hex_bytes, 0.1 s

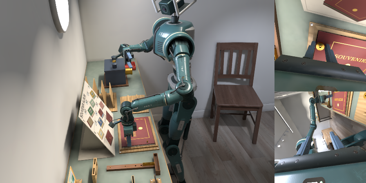R -74 628 1677, 28 16 -95, -3 99 16, 60. L -85 875 1131, 0 100 1, -9 -1 100, 32. Base. Camera 909, -2 45 89, 100 5 0

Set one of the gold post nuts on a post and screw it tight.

8008008008008008007488008008007FF804560B5A800800800
